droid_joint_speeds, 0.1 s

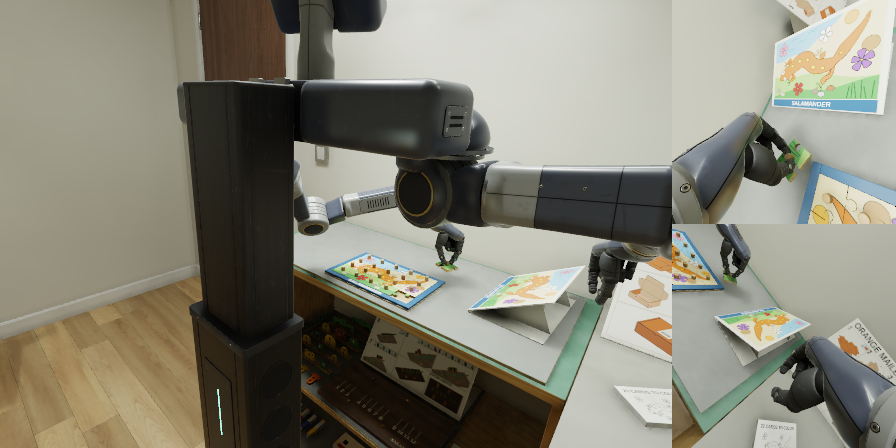R joints 101 98 -99 103 118 -45 -35, 403 -411 189, 3 2 -100, 91 42 4, 12, tips 15 28 125, 15 66 126, 6 44 74, -10 40 66, -21 39 60. L joints 12 49 -58 76 40 -64 1, 563 -41 83, 3 -3 -100, -71 70 -4, 0, tips 15 -34 124, 17 -55 125, 6 -44 67, -10 -40 59, -21 -40 54. Torso joints 634. Base. Camera -398 -443 518, 71 63 -32, 68 -74 4

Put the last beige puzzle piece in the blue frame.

[0.00, 0.00, 0.00, -0.01, 0.01, -0.01, 0.00, 0.88, 0.000, 0.000, 0.000, 0.000, 0.000, 0.000, 0.000, 0.000, 0.000, 0.000, 0.000, 0.000, 0.000, 0.000, 0.000, 0.18, 0.06, -0.03, -0.06, 0.95, -0.14, -1.41, 1.00, 0.000, 0.000, 0.000, 0.000, 0.000, 0.000, 0.000, -0.001, -0.011, 0.000, 0.000, 0.000, 0.000, 0.000, 0.000, -0.002, 0.000, 0.000, 0.00]
